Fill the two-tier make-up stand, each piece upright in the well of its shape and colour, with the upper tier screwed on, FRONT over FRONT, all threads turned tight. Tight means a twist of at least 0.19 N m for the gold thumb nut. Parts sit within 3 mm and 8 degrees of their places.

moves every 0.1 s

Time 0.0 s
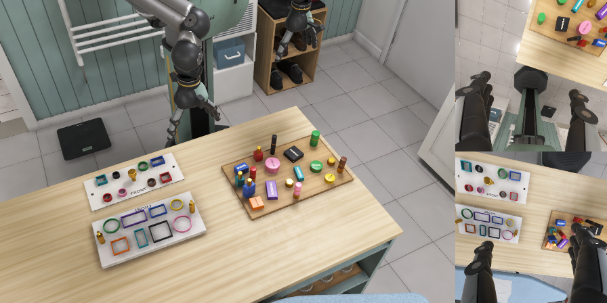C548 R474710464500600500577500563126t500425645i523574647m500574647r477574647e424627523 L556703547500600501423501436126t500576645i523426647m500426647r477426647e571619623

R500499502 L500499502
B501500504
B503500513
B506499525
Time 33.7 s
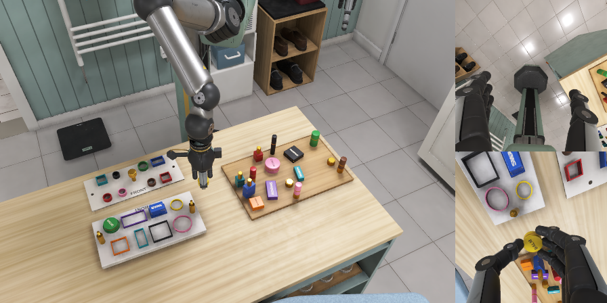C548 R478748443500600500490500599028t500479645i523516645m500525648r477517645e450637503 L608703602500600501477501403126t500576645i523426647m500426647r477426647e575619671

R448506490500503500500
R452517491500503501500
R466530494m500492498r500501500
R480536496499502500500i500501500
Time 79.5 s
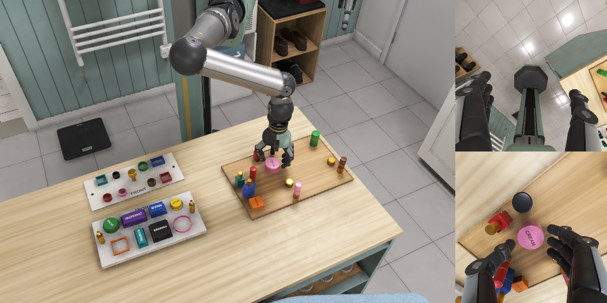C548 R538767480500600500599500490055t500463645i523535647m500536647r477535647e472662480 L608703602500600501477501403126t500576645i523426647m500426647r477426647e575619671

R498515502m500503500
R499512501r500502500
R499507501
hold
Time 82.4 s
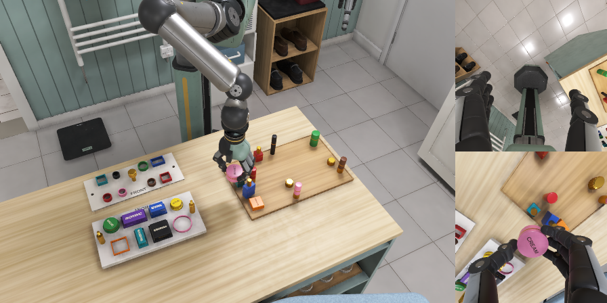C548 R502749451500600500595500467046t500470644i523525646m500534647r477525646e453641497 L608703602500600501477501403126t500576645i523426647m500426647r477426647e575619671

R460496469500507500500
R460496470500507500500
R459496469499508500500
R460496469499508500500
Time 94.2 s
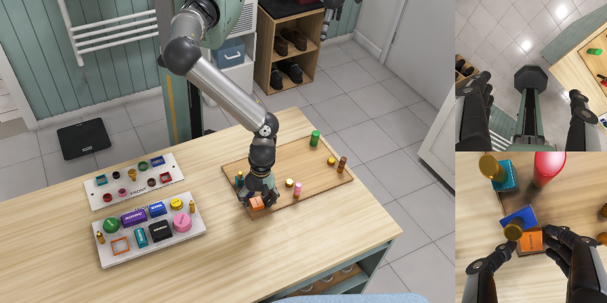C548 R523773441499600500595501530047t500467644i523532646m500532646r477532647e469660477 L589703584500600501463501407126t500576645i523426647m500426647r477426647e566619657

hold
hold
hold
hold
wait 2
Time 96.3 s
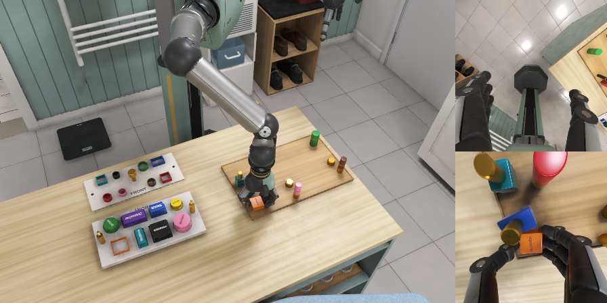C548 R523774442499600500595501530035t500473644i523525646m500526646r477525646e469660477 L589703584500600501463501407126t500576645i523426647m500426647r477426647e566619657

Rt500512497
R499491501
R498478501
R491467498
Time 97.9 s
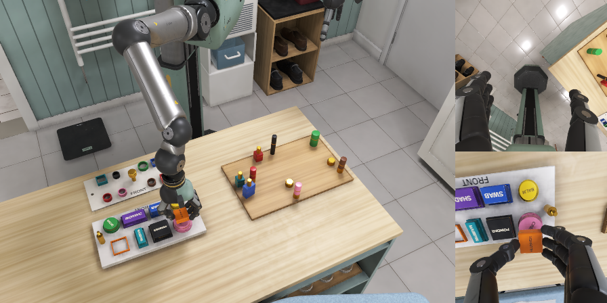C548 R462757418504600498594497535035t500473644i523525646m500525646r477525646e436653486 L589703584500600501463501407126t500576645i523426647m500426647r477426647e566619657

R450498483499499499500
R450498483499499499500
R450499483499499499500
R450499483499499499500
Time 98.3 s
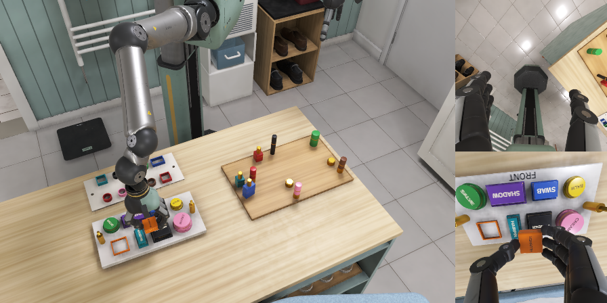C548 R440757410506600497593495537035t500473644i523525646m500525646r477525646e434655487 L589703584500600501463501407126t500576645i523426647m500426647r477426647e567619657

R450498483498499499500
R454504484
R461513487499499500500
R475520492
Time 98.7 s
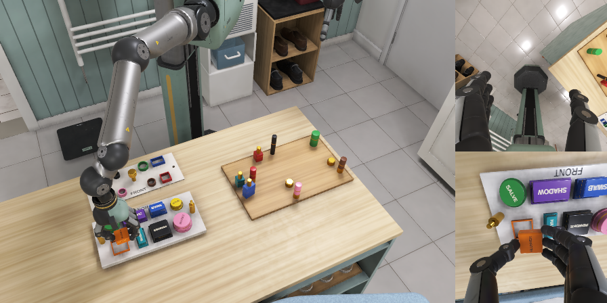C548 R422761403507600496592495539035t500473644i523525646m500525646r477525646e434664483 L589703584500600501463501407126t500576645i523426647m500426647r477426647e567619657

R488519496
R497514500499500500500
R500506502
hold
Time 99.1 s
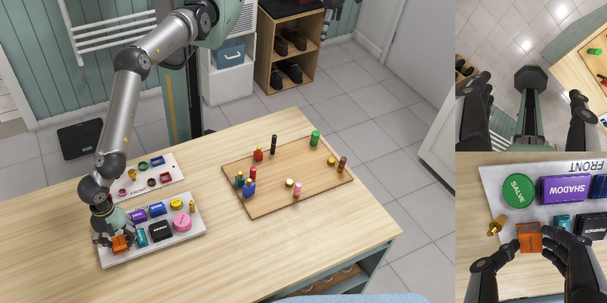C548 R420766402507600496592495539035t500473644i523525646m500525646r477525646e434670482 L589703584500600501463501407126t500576645i523426647m500426647r477426647e567619657

hold
R499499502
hold
hold
hold
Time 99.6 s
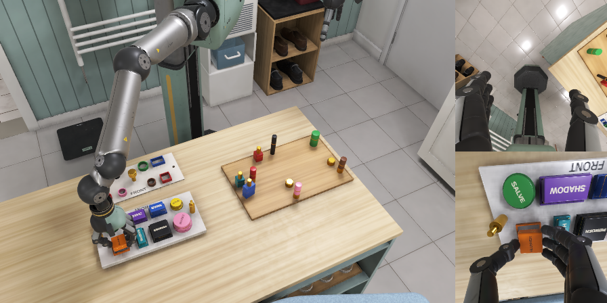C548 R420766402507600495592495539035t500473644i523525646m500525646r477525646e434670482 L589703584500600501463501407126t500576645i523426647m500426647r477426647e566619657

hold
R500498503
hold
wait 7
R499499502500499500500
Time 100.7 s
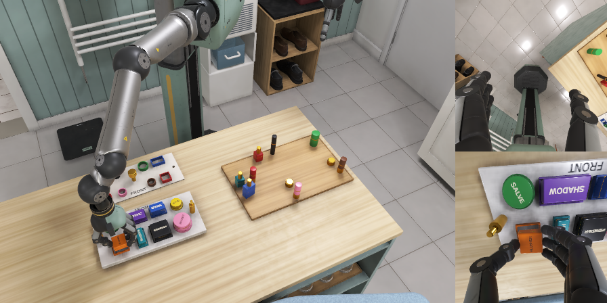C548 R420766402507600495592495539035t500473644i523525646m500525646r477525646e434670482 L589703584500600501463501407126t500576645i523426647m500426647r477426647e567619657

R498500503499499500500
R498501503499499500500
R498502502
R499503502
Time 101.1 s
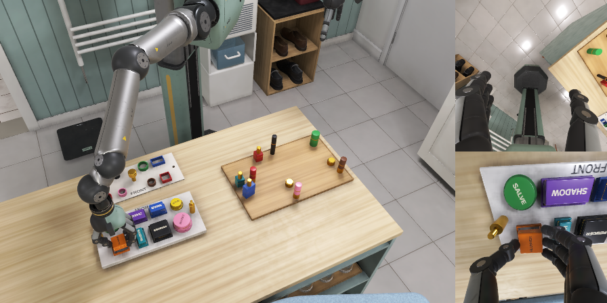C548 R420767403507600495591495540035t500473644i523525646m500525646r477525646e433670482 L589703584500600501463501407126t500576645i523426647m500426647r477426647e567619657

R500503501t500512497i500495500r500493499
R499502501
R497501503
R497501503
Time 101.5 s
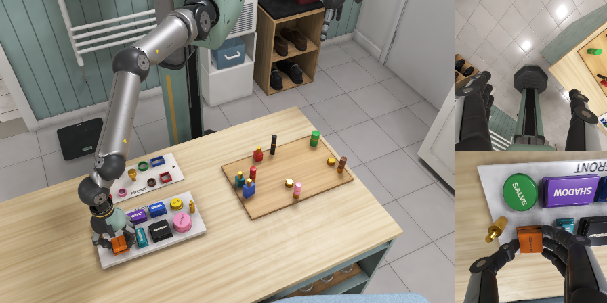C548 R419769403507600495591495540035t500473644i523525647m500525646r477525647e433671482 L589703584500600501463501407126t500576645i523426647m500426647r477426647e567619657

R498502502
R499502502
hold
hold
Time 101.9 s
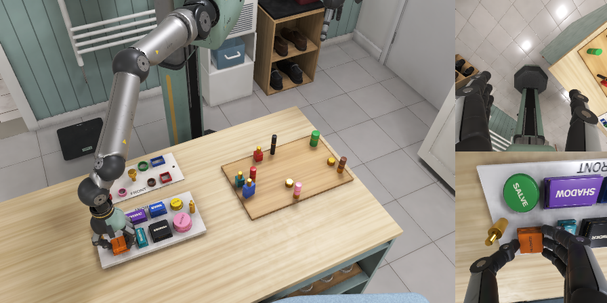C548 R419770403507600495591495540035t500473644i523525647m500526646r477525647e433672482 L589703584500600501463501407126t500576645i523426647m500426647r477426647e566619657

hold
Rt500507498i500497499m500495499r500496499
Rt500501500i500499500m500499500r500499500
Rt500499500i500501500m500501500r500501500
hold
Rt500499500i500501500m500501500r500501500
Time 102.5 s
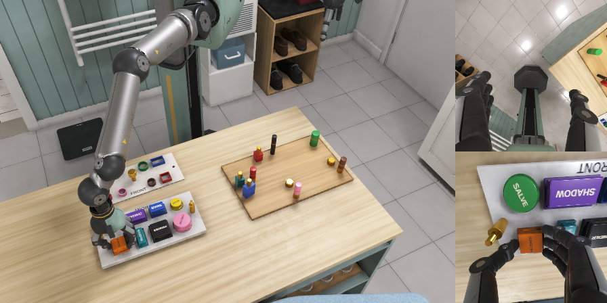C548 R419770403507600495591495540038t500471644i523526647m500527647r477526647e433672482 L589703584500600501463501407126t500576645i523426647m500426647r477426647e566619657

Rt500499500i500502500m500501500r500501500
Rt500495500i500505500m500505500r500505500
Rt500495500i500506500r500507500
R500499502r500505500
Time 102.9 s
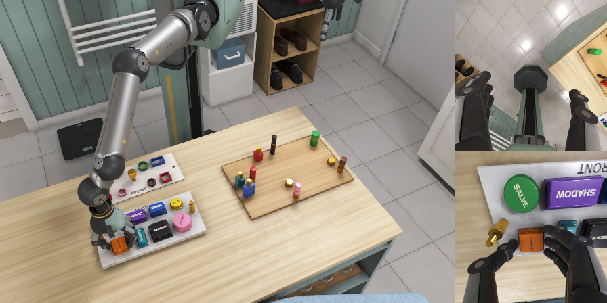C548 R419770403507600495592495540044t500468644i523530647m500530647r477530647e433672482 L589703584500600501463501407126t500576645i523426647m500426647r477426647e567619657

Rt500498501r500502500
R499496502
R499490502
R500487502
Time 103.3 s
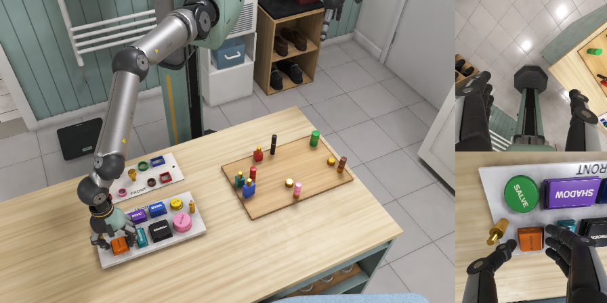C548 R419768403507600495591495540048t500466645i523532647m500532647r477532647e433670482 L589703584500600501463501407126t500576645i523426647m500426647r477426647e566619657

R500488502
R500491502
hold
hold
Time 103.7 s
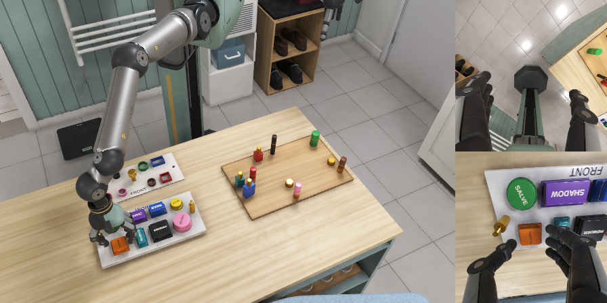C548 R419765403507600495592495540048t500466645i523533647m500532647r477532647e433668483 L589703584500600501463501407126t500576645i523426647m500426647r477426647e566619657

hold
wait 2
Rt500495501i500509501m500505501r500509501
Rt500482503i500527502m500518503r500525502
Rt500468502i500548495m500532502r500549496
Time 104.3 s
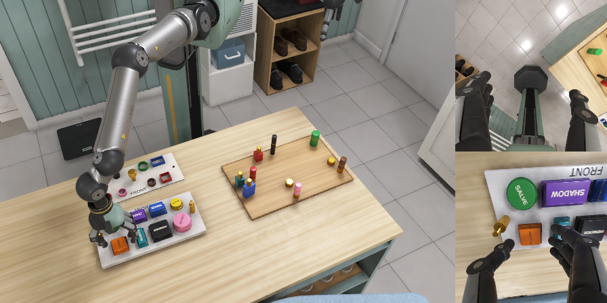C548 R419765403507600495591495540066t500458647i523548650m500542649r477547649e433668483 L589703584500600501463501407126t500576645i523426647m500426647r477426647e566619657

Rt500464499i500557484m500535499r500557485
Ri500540485m500526497r500539486
Rt500485497i500526485r500519489
Rt500492497i500512491r500513490
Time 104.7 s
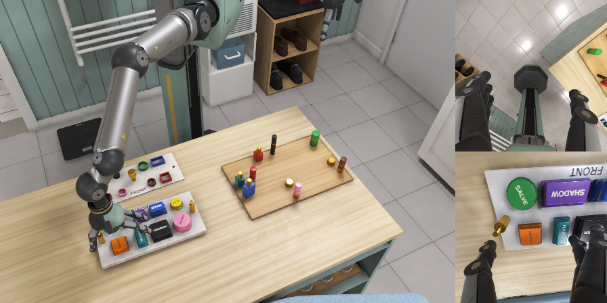C548 R419765403507600495591495540126t500428646i523598633m500573647r477594636e433668483 L589703584500600501463501407126t500576645i523426647m500426647r477426647e566619657

hold
R499497501t500499499m500499500
R499487502t500503500m500496500
R500475504t500507500m500492500
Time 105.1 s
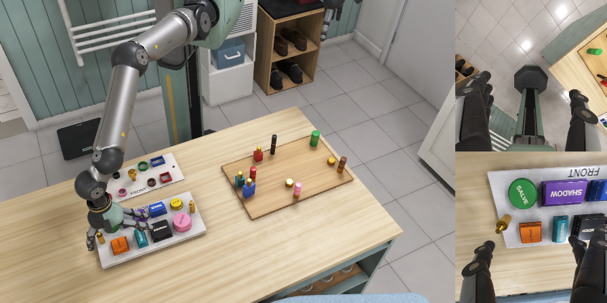C548 R419761403507600495592496540124t500428645i523601631m500570647r477602629e433667483 L589703584500600501463501407126t500576645i523426647m500426647r477426647e567619657

R501468514500501500500t500510500m500490500
R500471528500503500500t500510499m500490499
R499483541500505501500t500509499m500490499
R500497550501506502500t500507499m500490499
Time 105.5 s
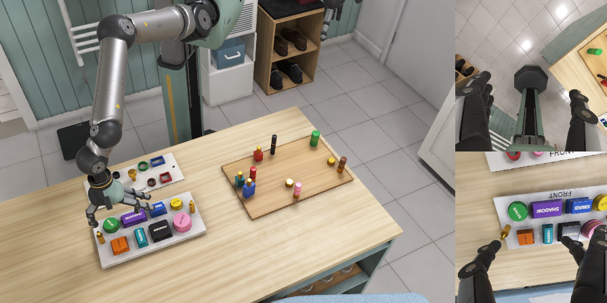C548 R420752416505600494594497535100t500439645i523601631m500557647r477602629e425652492 L589703584500600501463501407126t500576645i523426647m500426647r477426647e567619657

R500504553502507502500t500506500m500489500e477477530
R501506553502507501500t500506500m500489500
R501506552502507501500t500507500m500488500
R501505552502506501500t500508500m500488500
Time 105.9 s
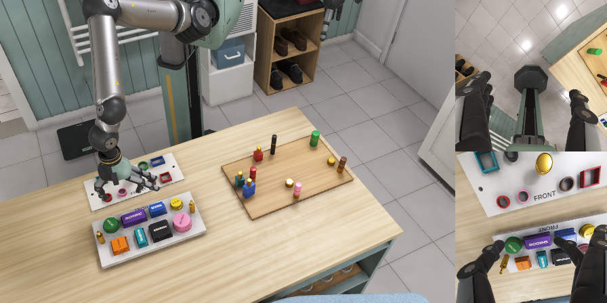C548 R420755439502600496597499525081t500446645i523601631m500544646r477602629e414643507 L589703584500600501463501407126t500576645i523426647m500426647r477426647e566619657

R501505554503506501500t500509500m500488500
R501505553503507502500t500509500m500488500
R500504548502506502500t500509500m500488500
R500504544502505501500t500509500m500490500
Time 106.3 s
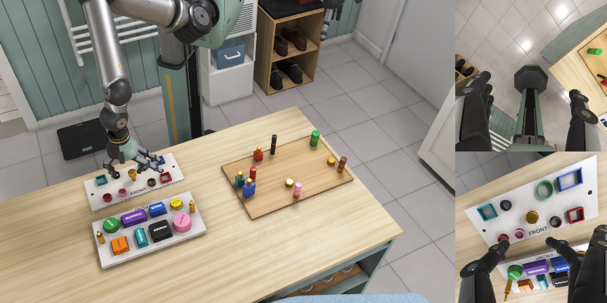C548 R420757461499600498599501515058t500455645i523601631m500531646r477602629e408638520 L589703584500600501463501407126t500576645i523426647m500426647r477426647e566619657

R501506531501504500500t500509500m500495500
R500508516t500509500m500497500
R500506507501501500500t500510500
Rt500511500
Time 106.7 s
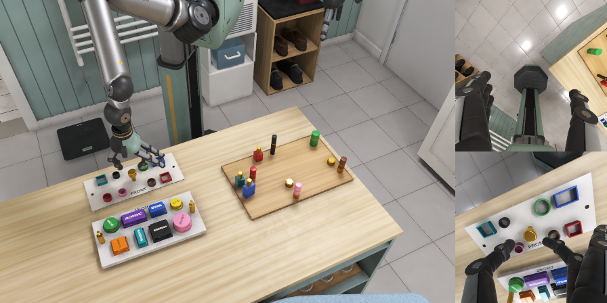C548 R421760467499600499599501512044t500465645i523601631m500527646r477602629e405638524 L589703584500600501463501407126t500576645i523426647m500426647r477426647e566619657

Rt500503499m500494499r500499501
R499498501t500501500m500499500r500501500
Rt500502500
Rt500502500m500499500
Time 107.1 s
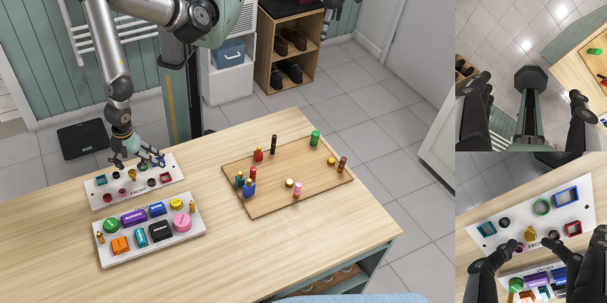C548 R420760467499600499599501512039t500468645i523601631m500525646r477603629e406638524 L589703584500600501463501407126t500576645i523426647m500426647r477426647e566619657

Rt500507499i500499500m500491498r500498502
R499500500t500502500i500502498m500501500r500500499
Rt500503500i500503497
Ri500504496
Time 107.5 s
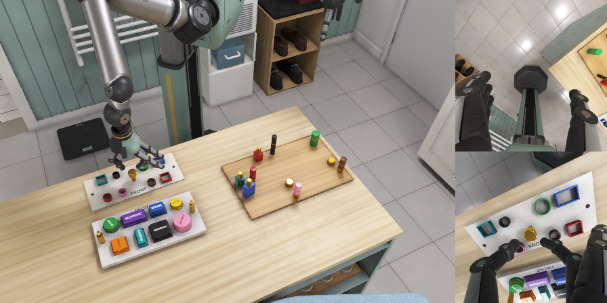C548 R420760467499600500599501512034t500472645i523599632m500524646r477599632e406638523 L589703584500600501463501407126t500576645i523426647m500426647r477426647e566619657

Rt500501500i500504496r500504496
Rr500504496
Rr500504496
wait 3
Rr500504496
R499502501
R498511500
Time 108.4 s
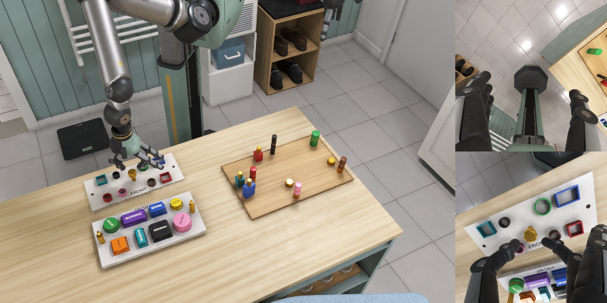C548 R420761467499600499599501512035t500472645i523599632m500525646r477598633e405638523 L589703584500600501463501407126t500576645i523426647m500426647r477426647e566619657

R498517500
R499516501r500504496
R499512501
R499505501
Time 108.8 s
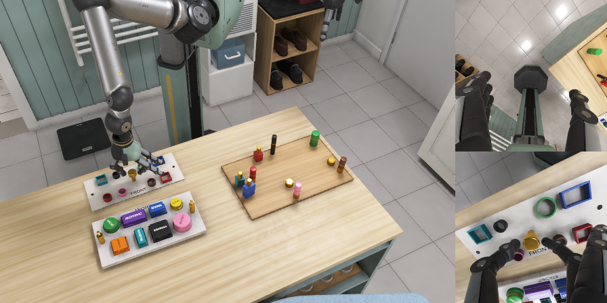C548 R420768466499600500599501512035t500472645i523599632m500525646r477598633e405642520 L589703584500600501463501407126t500576645i523426647m500426647r477426647e566619657

hold
Rr500504496
hold
Rt500502500i500504497m500498500r500505496
Rt500506500m500495500
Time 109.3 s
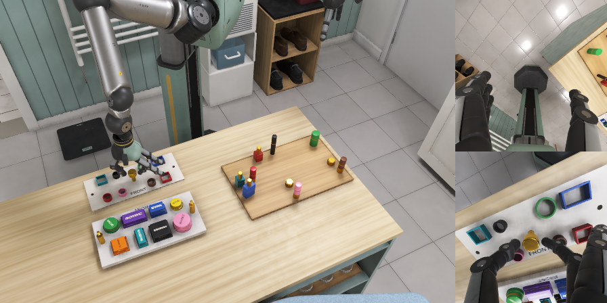C548 R420768467499600499599501512035t500473645i523599632m500525646r477598633e405643519 L589703584500600501463501407126t500576645i523426647m500426647r477426647e566619657

Rt500509500m500491500
Rt500505499i500501499m500492498r500502498
Rt500500501m500501500r500502498
Rt500508497i500499501m500488496r500501499
Rt500520492i500496504m500471487r500499501
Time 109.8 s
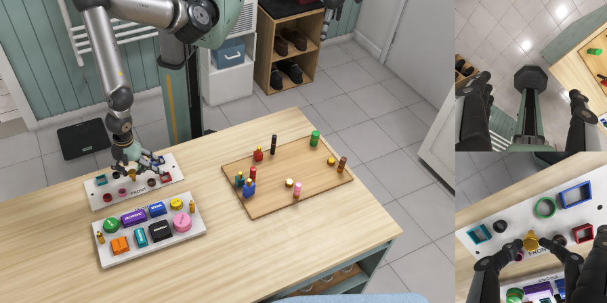C548 R420768467499600499599501512025t500478645i523602630m500520646r477600631e405643519 L589703584500600501463501407126t500576645i523426647m500426647r477426647e566619657

Rt500531484i500494505m500457474r500496504
Ri500493506m500458474r500493505
Rt500530485i500492506m500458474r500492506
Ri500495504r500493505
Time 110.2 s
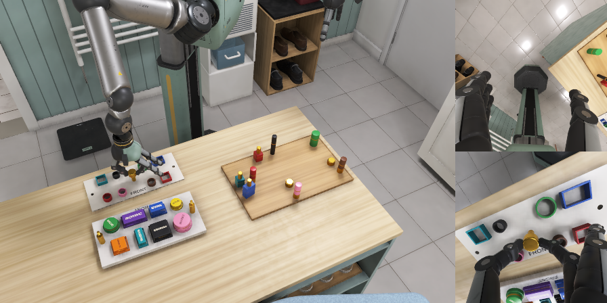C548 R420768467499600500599501512020t500480644i523594636m500518645r477594636e405643519 L589703584500600501463501407126t500576645i523426647m500426647r477426647e566619657

Ri500496503r500493504
Ri500496502r500493504
Ri500498501m500459475r500494504
Ri500498501r500493504
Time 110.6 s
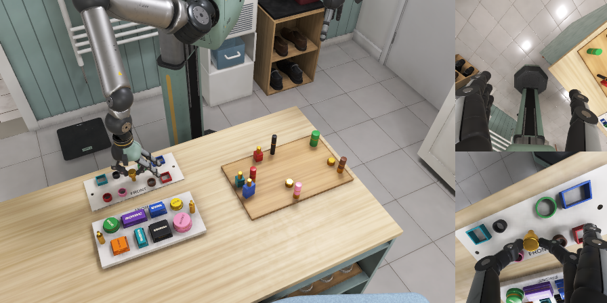C548 R420768467499600500599501512020t500480644i523588640m500518645r477586641e405643520 L589703584500600501463501407126t500576645i523426647m500426647r477426647e566619657

R500494501t500529486i500495503
R500481501500498500500r500498501
R500472499500495500500r500499500
R501472496500489500500
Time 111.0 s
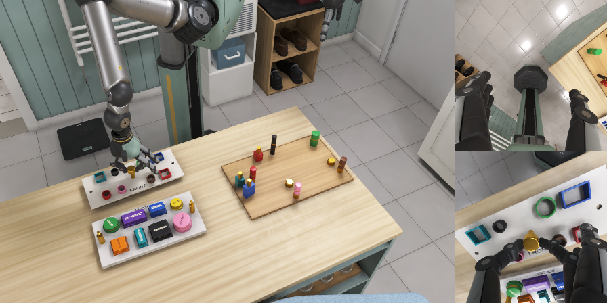C548 R420762466499600500599501516020t500480644i523584643m500518645r477581644e406639522 L589703584500600501463501407126t500576645i523426647m500426647r477426647e566619657

R503478493500484500500
R503485491499482500500t500528486i500499500r500497501
R504491491499482500500
R503494491500482500500
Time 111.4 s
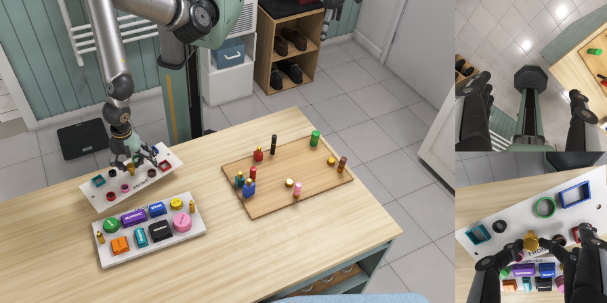C548 R422755462499600499591501540020t500480644i523583643m500518645r477579645e410635522 L589703584500600501463501407126t500576645i523426647m500426647r477426647e566619657

R503495492500482500500i500497501
R503495493500482500500
R503494493500482500500i500496502
R504494492500483499500
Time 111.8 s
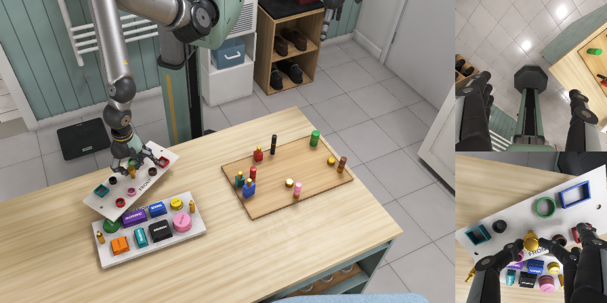C548 R423754458499600499576501564020t500480644i523580644m500518645r477578645e413633518 L589703584500600501463501407126t500576645i523426647m500426647r477426647e566619657

R503495491500483500500
R503495492499482500500
R503495492499482500500
R503494492500483500500
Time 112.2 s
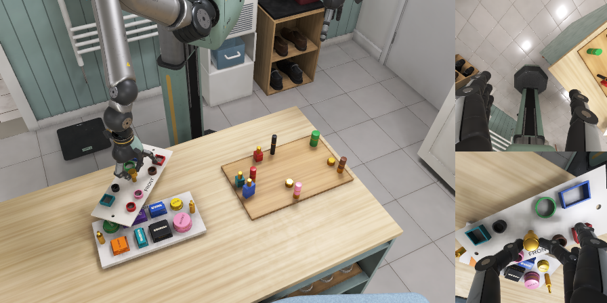C548 R425753454500600499556501583020t500480644i523578645m500518645r477578645e417632515 L589703584500600501463501407126t500576645i523426647m500426647r477426647e566619657

R503494492500482500500
R504495492500482500500
R503495492500483500500
R503494492500482499500
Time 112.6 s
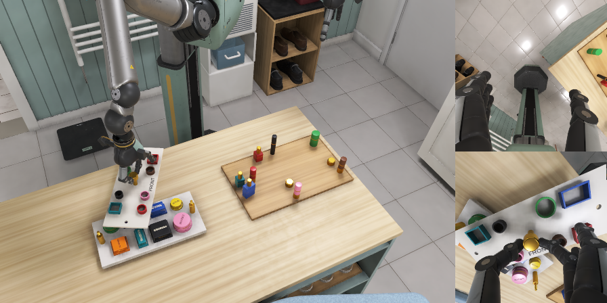C548 R427751450500600500532500595020t500480644i523578645m500518645r477578645e421631512 L589703584500600501463501407126t500576645i523426647m500426647r477426647e566619657

R503494492499482499500
R503494492499482500500
R503494493500482500500
R503495492500483500500
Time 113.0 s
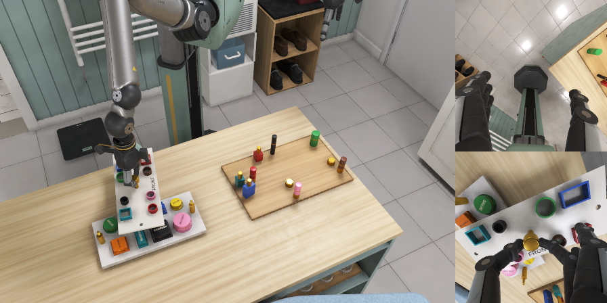C548 R428749445500600500504500600020t500480644i523578645m500518645r477578645e425630510 L589703584500600501463501407126t500576645i523426647m500426647r477426647e566619657

R504495492499483500500
R504495492499482500500
R503494492500482500500
R503494492500482500500
